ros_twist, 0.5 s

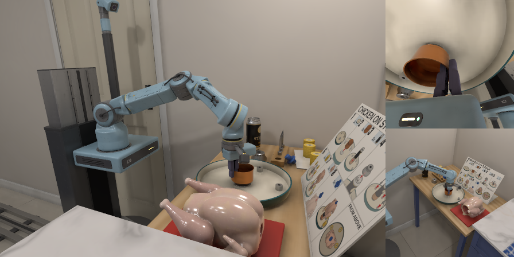R 703 -146 54, 0 0 -100, -65 -76 0, 3. Base. Camera 899 -835 401, -42 87 -26, 91 42 -5

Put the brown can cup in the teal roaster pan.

twist: {linear: {x: -0.004, y: 0.003, z: 0.002}, angular: {x: 0.00, y: -0.01, z: -0.09}}
gripper: {position: 0.000}
cmd_vel: {linear: {x: 0.000, y: 0.000}, angular: {z: 0.000}}
